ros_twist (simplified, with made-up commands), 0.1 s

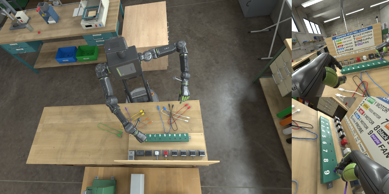R 692 -4 81, 2 2 -100, 77 63 3, 0, tips 16 41 124, 23 46 124, 6 45 124, -10 42 61, -21 40 55. L 500 385 229, 43 -45 -78, -88 0 -48, 13, tips 15 -27 125, 16 -67 126, 7 -43 74, -10 -40 66, -22 -39 59. Base. Camera 1019 145 1492, -46 -3 -89, 23 96 -15

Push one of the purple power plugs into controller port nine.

right_twist: {linear: {x: -0.001, y: -0.003, z: -0.018}, angular: {x: 0.00, y: 0.00, z: 0.00}}
right_gripper: {position: 0.000}
right_thumb: {thumb_x: 0.000, thumb_y: 0.000, thumb_z: 0.000}
right_index: {index_x: 0.000, index_y: 0.000, index_z: 0.000}
right_middle: {middle_x: 0.000, middle_y: 0.000, middle_z: 0.000}
right_ring: {ring_x: 0.000, ring_y: 0.000, ring_z: 0.000}
right_little: {little_x: -0.002, little_y: 0.000, little_z: -0.010}
left_twist: {linear: {x: 0.000, y: 0.000, z: 0.000}, angular: {x: 0.00, y: 0.00, z: 0.00}}
left_gripper: {position: 0.013}
left_thumb: {thumb_x: 0.000, thumb_y: 0.000, thumb_z: 0.000}
left_index: {index_x: 0.000, index_y: 0.000, index_z: 0.000}
left_middle: {middle_x: 0.000, middle_y: 0.000, middle_z: 0.000}
left_ring: {ring_x: 0.000, ring_y: 0.000, ring_z: 0.000}
left_little: {little_x: 0.000, little_y: 0.000, little_z: 0.000}
cmd_vel: {linear: {x: 0.000, y: 0.000}, angular: {z: 0.00}}
